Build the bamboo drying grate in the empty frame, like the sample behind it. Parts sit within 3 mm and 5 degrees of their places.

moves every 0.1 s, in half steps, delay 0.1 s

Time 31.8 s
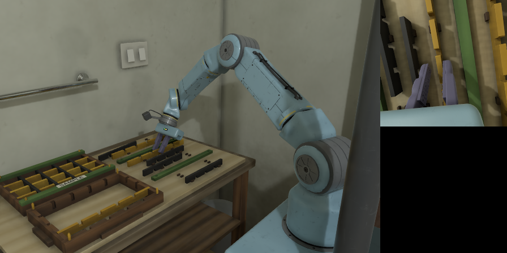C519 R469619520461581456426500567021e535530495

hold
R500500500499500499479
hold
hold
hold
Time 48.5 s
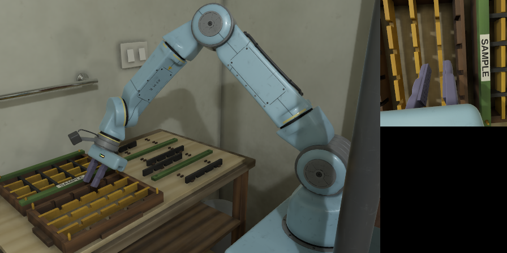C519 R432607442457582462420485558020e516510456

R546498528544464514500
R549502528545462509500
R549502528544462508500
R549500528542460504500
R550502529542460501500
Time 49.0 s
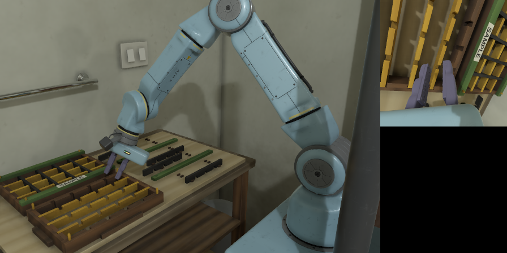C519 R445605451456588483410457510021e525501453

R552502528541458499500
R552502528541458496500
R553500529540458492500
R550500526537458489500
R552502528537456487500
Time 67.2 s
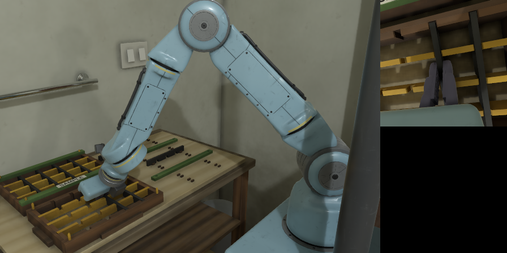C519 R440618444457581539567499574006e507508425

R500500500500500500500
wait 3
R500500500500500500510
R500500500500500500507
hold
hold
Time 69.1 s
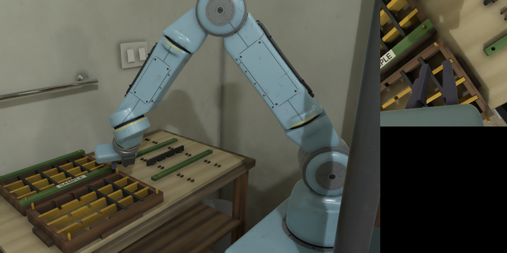C519 R453604466480581555594500535021e516501429

R559500599501556499500
R561500597500556500500
R559500596500554500500
R562502596500556500500
R558502592500554500500
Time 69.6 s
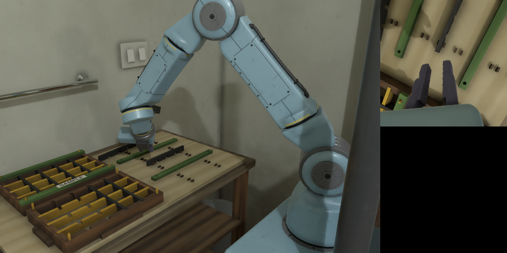C519 R469604493510581558598500483021e515503440

R559500593500556500500
R556504587500554500500
R547518572501546499500
R533532552501536499500
R516534529500522500500
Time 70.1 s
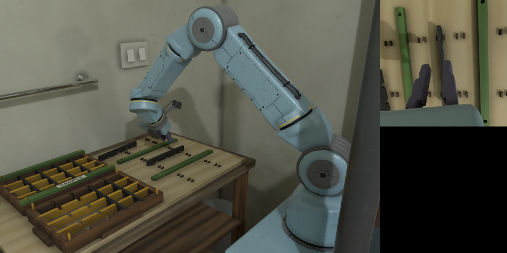C519 R483607515536581546579500439021e513510453

R507528510500510500500
hold
R499504499500500500500
hold
hold
R497512500
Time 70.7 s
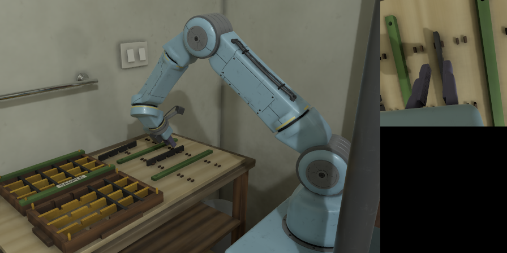C519 R485612518540581543574500433021e511515458

R497524500
R497530500
R500530500
R499524501
R497516503
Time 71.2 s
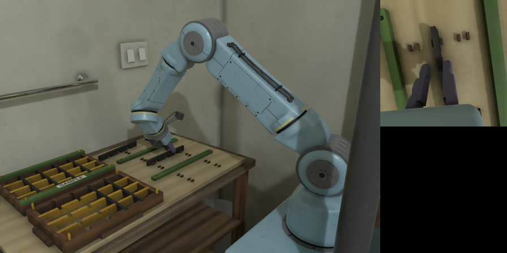C519 R484618518540581543574500433021e508518459

R499508501
hold
R500500500
R500500500500500500479
hold
hold
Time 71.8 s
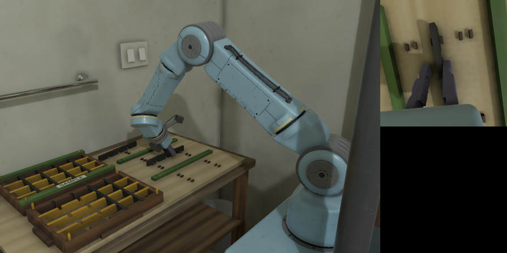C519 R484620518540581543574500433021e507520459

hold
hold
hold
hold
hold
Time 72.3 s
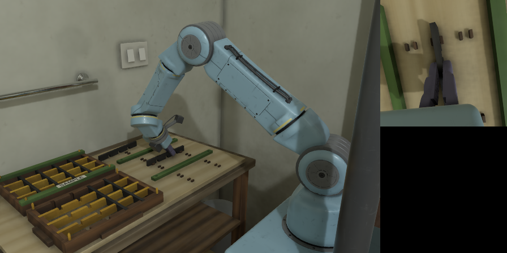C519 R484620518540581543574500433007e507520459

R500484500
R499464499500498500500
R496440496500490500500
R490428487500482500500
R474438461500470500500
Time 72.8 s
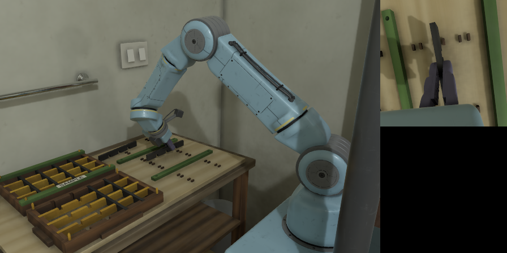C519 R484613518538581545576500435006e510515457

R456458434500460500500
R446480418501456499500
R444494413500454500500
R442500411500454500500
R442500411500456500500
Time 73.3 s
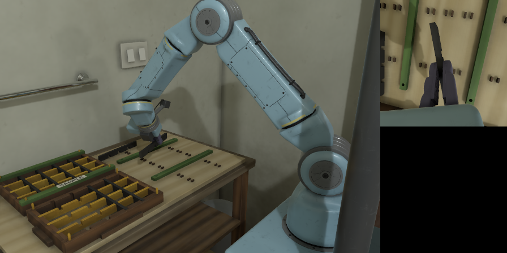C519 R474603503523581555593499463006e515505444

R442502411500456500500
R442500411499456501500
R441500410499454501500
R442500411500454500500
R441500410500456500500
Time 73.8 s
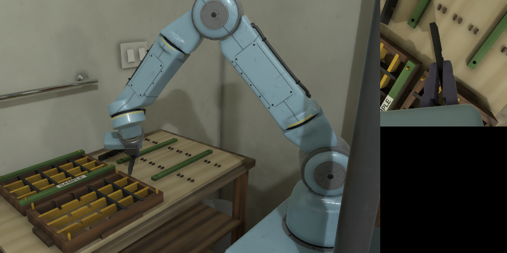C519 R457603476495581559600500509006e514503433

R442500411500456500500
R442500408500454500500
R442500408500454500500
R444500410500456500500
R448504414500458500500
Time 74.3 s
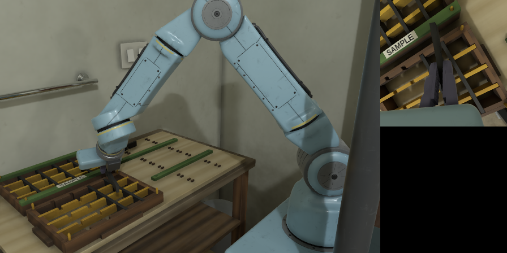C519 R441603451471581551587499550006e513503425

R457520430499462501500
R471534453499470501500
R483534477499482499500
R494528491
R500516500500498500500
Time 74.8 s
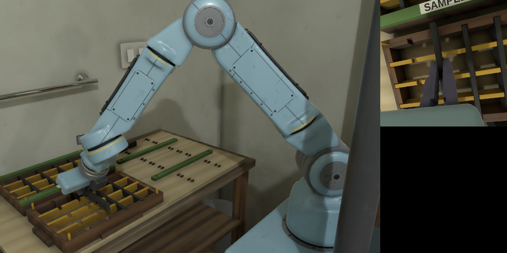C519 R431609435458581540568499574006e508507421

hold
hold
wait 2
R500500500
R499502499499500499500
R499506499497500497500
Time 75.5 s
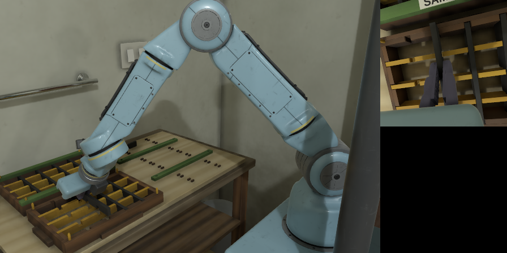C519 R431611434457581540567499574006e507508421

R499510499496500496500
R499510499
R499508501499500499500
R499506501
R499506501
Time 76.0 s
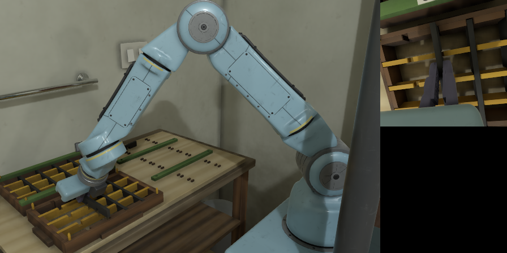C519 R431613434459583538567499574006e505509422

R500508500
R500510500503500503500
R500510500504500504500
R501508499
R501508499503500503500
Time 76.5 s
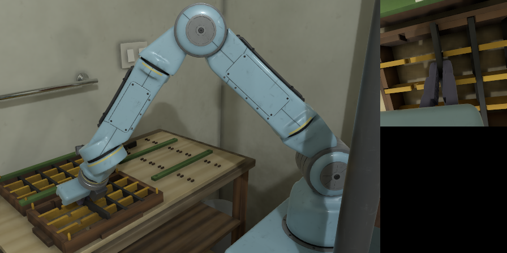C519 R431615434458582539567499574006e504510420

R500508500
R500510500
R501508501
R500508500
hold
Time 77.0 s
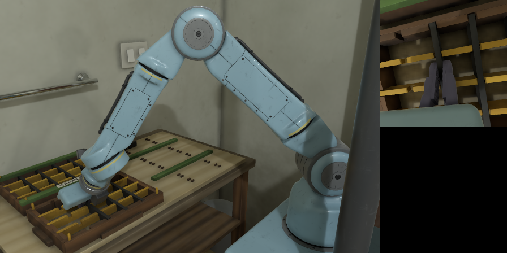C519 R431617434457581540567499574006e503511419

R500504500
hold
hold
R500500500
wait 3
R500500500500500500510
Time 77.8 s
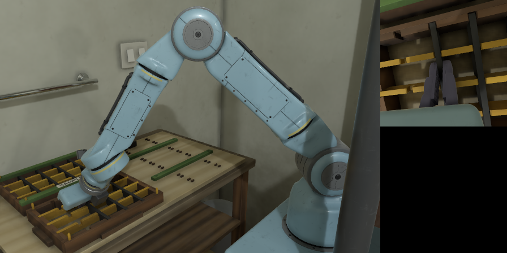C519 R431618434457581540567499574006e503512419

R500500500500500500507
hold
hold
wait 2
R501482501
R504462507500502500507
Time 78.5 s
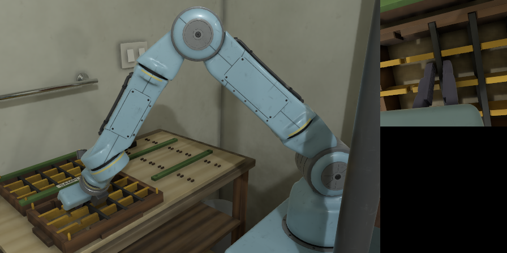C519 R431618434457581540567499574014e503511419

R505440526500514500500
R505434548500528500500
R507454577500540500500
R510484599500544500500
R511500612501546501500
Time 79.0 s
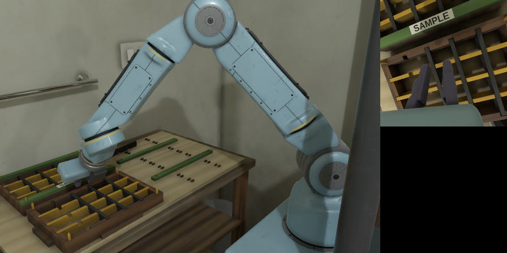C519 R432604444465581547580499561021e509506423

R514500612501546501500
R512500611501546501500
R511500612501546499500
R512500611501546499500
R512500611503548500500
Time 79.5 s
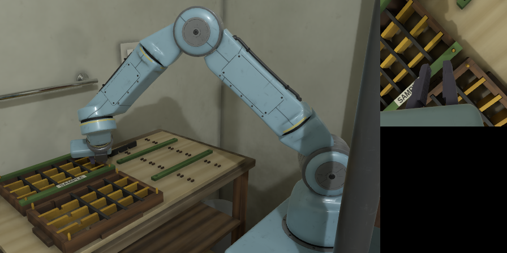C519 R435604472485580558597500526021e504512434

R512500608503546500500
R512500608501546501500
R512500608501546501500
R512502608501546499500
R511502601501542499500
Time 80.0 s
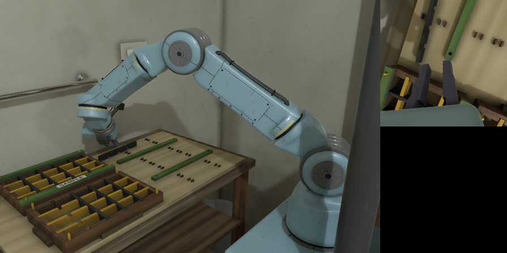C519 R438604504514579559597500477021e497524447

R510502596501540499500
R510514582501538499500
R507532562500532500500
R504534535501520501500
R503530514503510500500
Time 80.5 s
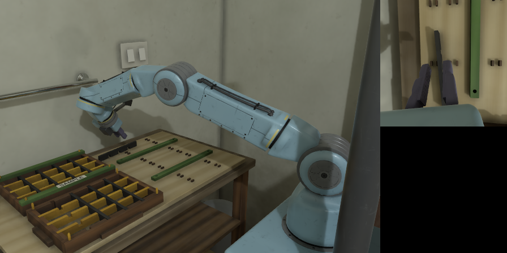C519 R441607526534579551584499446021e490547461

R501516501
R499506499
R500500500500500500500
R500500500
R500500500
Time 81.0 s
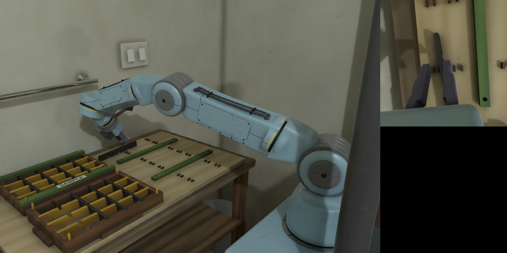C519 R441612529538578549580500440021e489552463

R497514500
R496530499
R494536500
R496528501
R499518501
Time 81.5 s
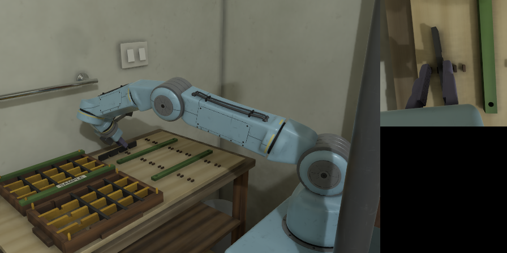C519 R440618529538578549580500440021e488556463

hold
hold
R499500501500500500479
hold
hold
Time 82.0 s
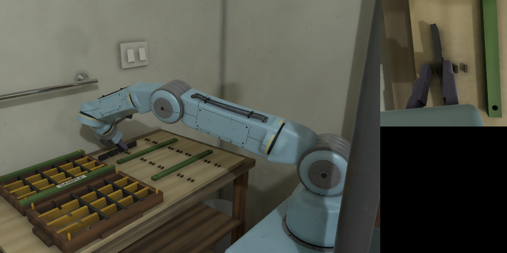C519 R440619530538578550580500440020e488558463

hold
hold
hold
hold
hold
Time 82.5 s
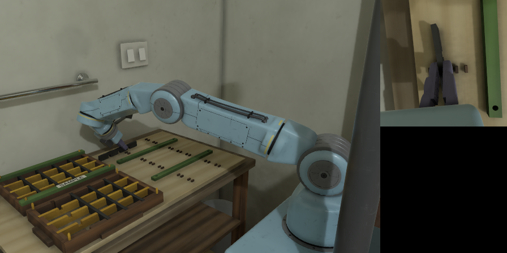C519 R440619530538578550580500440007e488558464

R500482500
R501462499500498500500
R497434491500490500500
R495422480500480500500
R490436449500472500500
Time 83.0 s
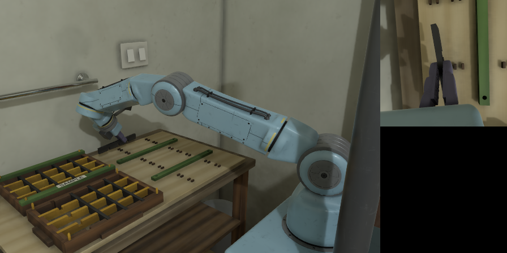C519 R439609529535578551583500444006e489552462

R486464419500464500500
R482486401500460500500
R481494394500460500500
R481498391500460500500e524438447
R479500389500458500500
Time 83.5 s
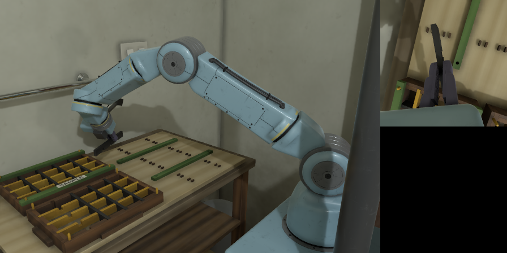C519 R435602505516578560597500476006e495528447

R481500391499458501500
R479500389499458501500
R481500391500460500500
R481500391500460500500
R481500388499458499500
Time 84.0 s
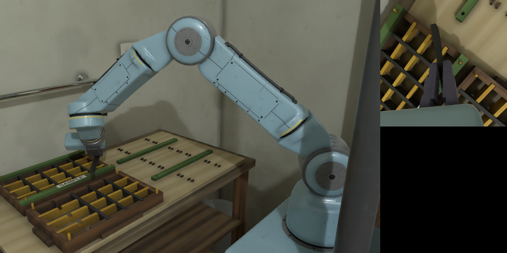C519 R431602475491578561599500515006e501515434

R481500388499458499500
R481500391500460500500
R481500388500458500500
R481500388500458500500
R481502391500458500500
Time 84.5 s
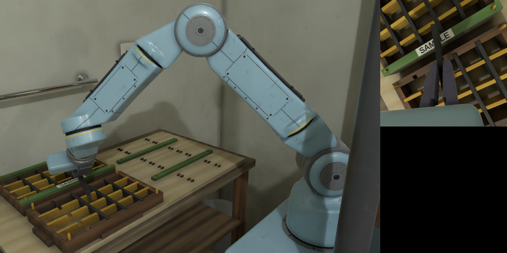C519 R426602444468579553585499552006e504510422

R485514406500464500500
R488530430500470500500
R492538460500480500500
R496532484500490500500
R500518497
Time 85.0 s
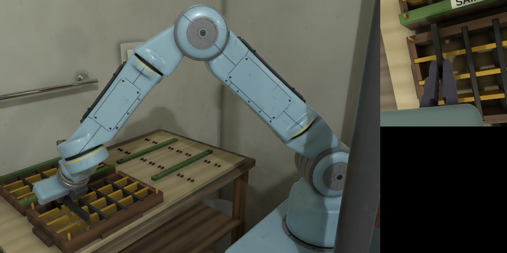C519 R422608425455579543568499573006e504511414

hold
hold
hold
R500502500499500499500
R499506499497498497500
R499510499496498496500
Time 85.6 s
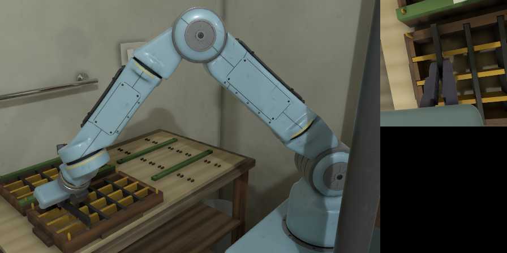C519 R423610425455579542567499574006e503512414

R499510499496500496500
R499508501
R497506503499500499500
R497506503
R499508501
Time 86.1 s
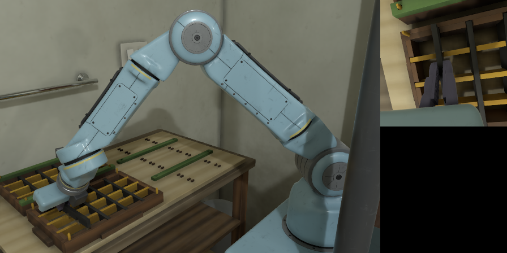C519 R422612425457581539567499574006e501513416

R500508500501500501500
R501508499503500503500
R501510499504500504500
R501510499504500504500
R500510500
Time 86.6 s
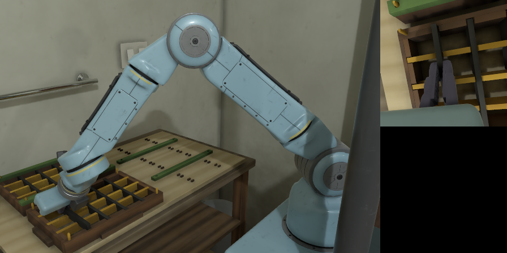C519 R422615425455579541567499574006e500514414

R501508501
R500508500
R500508500
R500508500
hold
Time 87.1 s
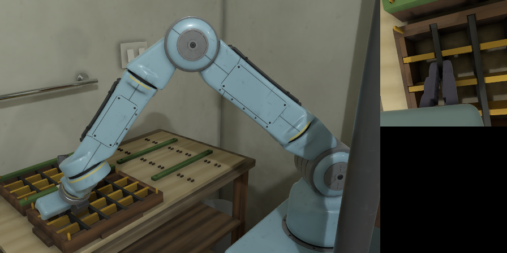C519 R422617425455579542567499574006e499516413

hold
R500500500500500500500
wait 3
R500500500500500500510
R500500500500500500507
hold
hold
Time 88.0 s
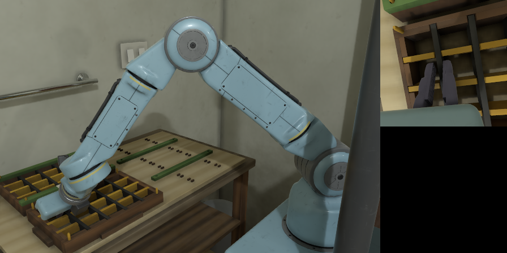C519 R422617425454579542567499574014e499516412

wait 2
R501482501
R506462506500498500517
R518444519503488494500
R532440536507478490500
R550456557510470487500
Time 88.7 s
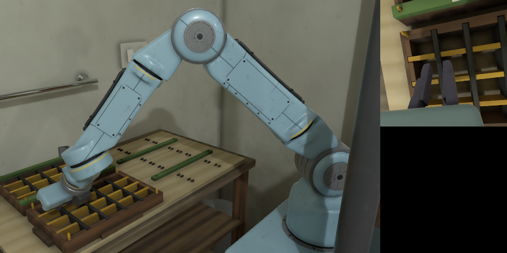C519 R424610426454579541564497577023e504511415

R564486569510464485500
R569500578510462485500
R571502579507462485500
R571502576505462485500
R569502578503460486500
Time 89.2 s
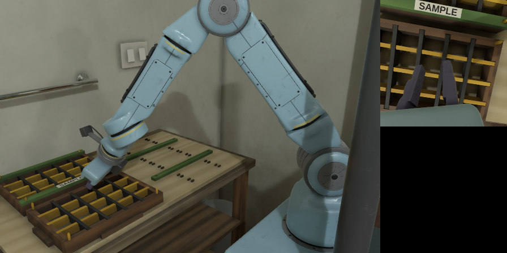C519 R441604445453582532534483593031e517500426

R569502578502460487500
R571502576499460490500
R571502576496458490500
R572504575494456491500
R569504572493456493500
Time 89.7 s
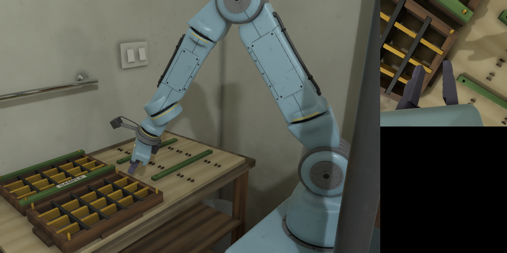C519 R458605464453587516498481598031e528495438

R571502576492454494500
R572502575489452497500
R571500573486454500500
R569500572482456501500
R570504569480454502500
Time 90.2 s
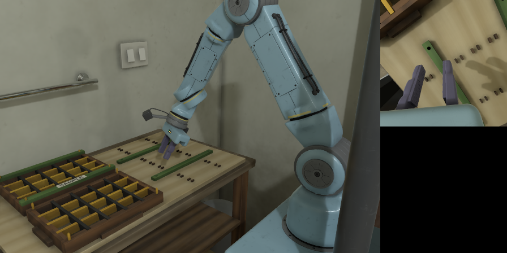C519 R479605487456589486452490587031e535497454

R554520553483460505500
R539534537486468505500
R518534519490480504500
R506528506494492503500
R500514497499498501500
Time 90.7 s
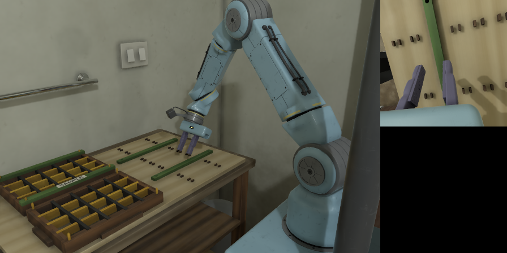C519 R492611500462583459427500568031e537506473

hold
R500500500
hold
R500502500
R499512499
R499524499
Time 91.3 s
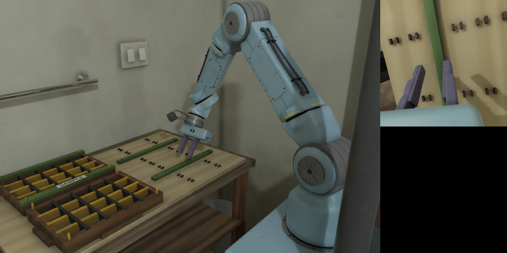C519 R492613500462583458426500567031e536508475

R499532499
R500530500500500497500
R501526499
R503518497500500500500
R503510497
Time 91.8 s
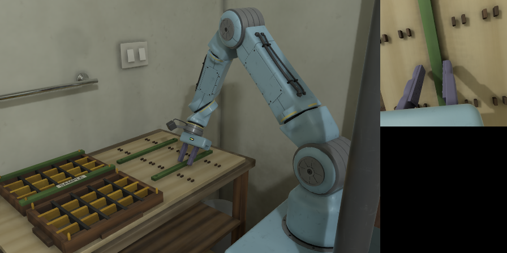C519 R492620499463583458426501567031e534512478

hold
hold
R500500500500500500469
hold
hold
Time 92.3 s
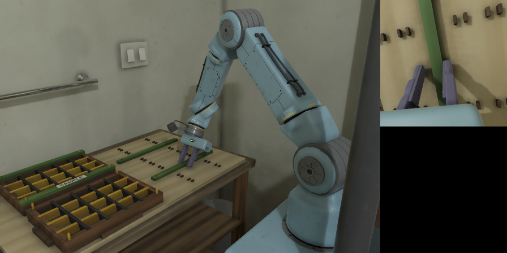C519 R492621499463583458426501567026e534512478

hold
hold
hold
hold
hold
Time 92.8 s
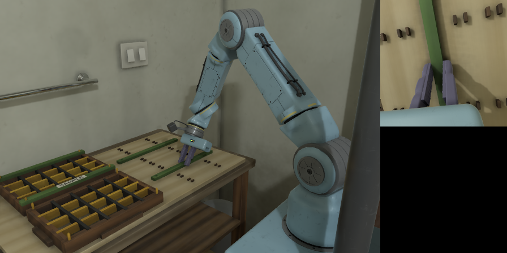C519 R492621499463583458426501567016e534512478

R500482500
R500464500
R499440496
R493428487
R481438460
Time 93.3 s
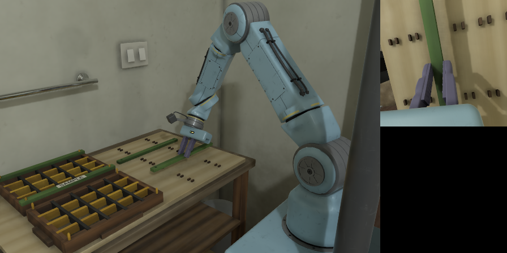C519 R492611499463583458426501567016e536508475

R466458433
R458478416
R455492407
R454500406
R452500407
